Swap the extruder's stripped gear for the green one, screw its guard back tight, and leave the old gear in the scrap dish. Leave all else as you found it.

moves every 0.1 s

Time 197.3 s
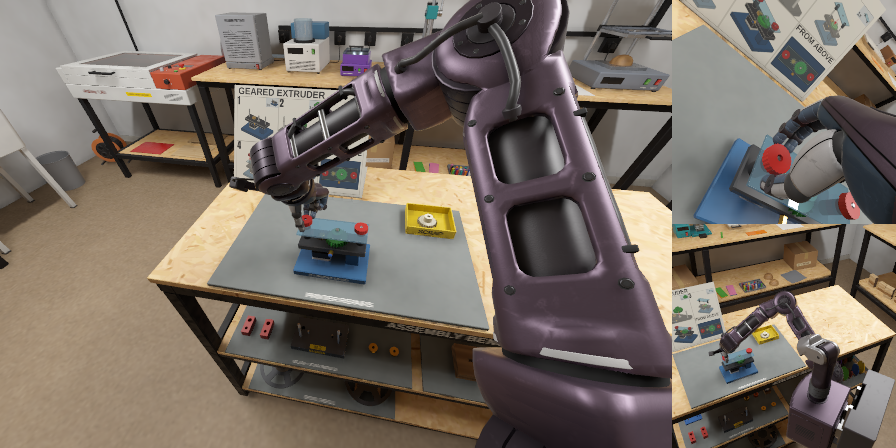C542 R486590353501600499520500598031t512517605i520560605m505560605r492536547l482535542e535513314 E476542

R499499499500449501500i500501500m500501500r500498502l500500502e567540515
R500499500500449500500t501500500r500499505l501498503e557537507
R500499499500448500500m500501500r500499504l500498505e548531500
R499499499500449501500l500499503
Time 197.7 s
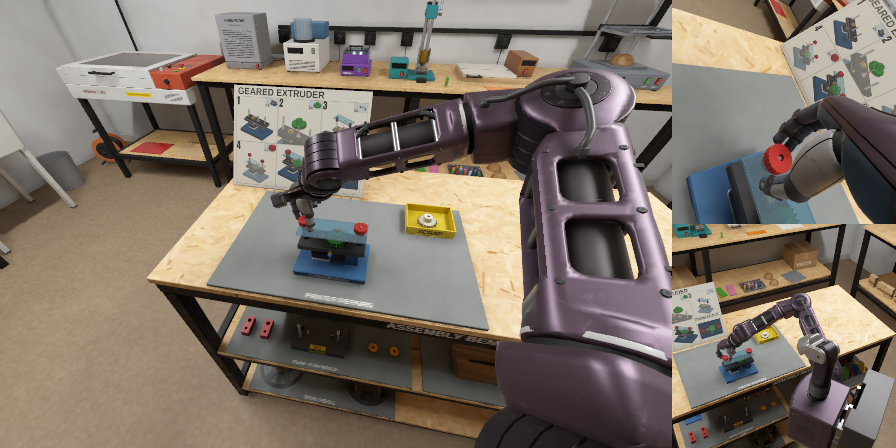C542 R485590353502600499446502584032t512516605i520561605m505561605r492534551l482533546e559527317 E476542

R500499500500454501500r499501503l500500502
R499499500501457501500l500500501
R499499500500457501500r500500503l500500501
R499499500500457501500l500500501
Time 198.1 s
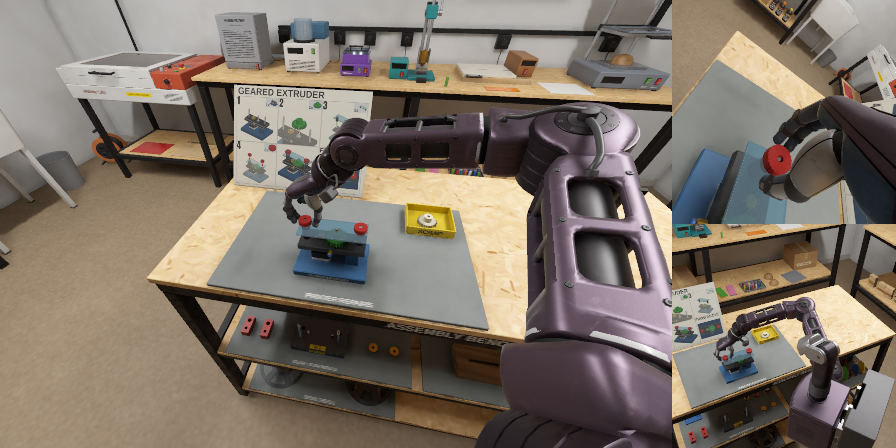C542 R485590353501600500406501534032t513516604i520561605m505562605r492535554l482533548e566535317 E476542

R500499499500455501500l500500501
R500500499500452501500l501500501
R499500499500450500500l501500501
R499500499500448500500t500501500i500499500m500499500l501500501e461512513
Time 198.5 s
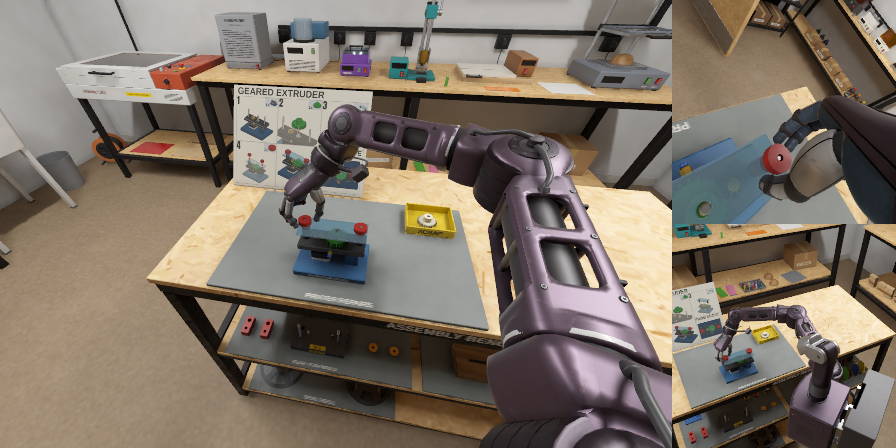C542 R485590353500600500407500463032t513516604i520561605m505562605r492534555l482533549e559545322 E476542

R498499498500462500500t500505500i500495500m500495500l500500501
R499499498500482500500e482497504
Rt500505500i500495500m500495500
Ri499499500m500499500
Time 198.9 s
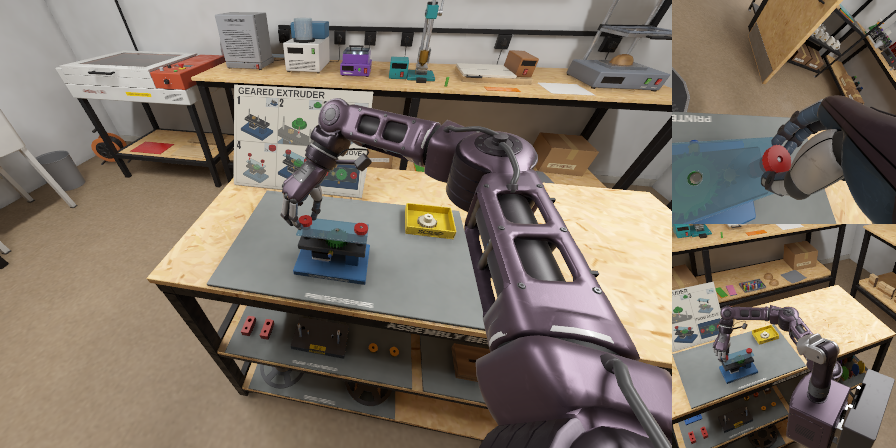C542 R485590353500600500420499440024t512520605i520557605m505557605r492534555l482533550e550545324 E476542

Rt501513496i499494498m500495497r500500499l500500499
Rt503523492i498490496m500490495r500500497l500500498
Rt503526490i498487496m499488495l501500498
R499499499501513500500t503526490i498486496m499487495l501501498
R499499499501534500500r500500498l501501498e530492492
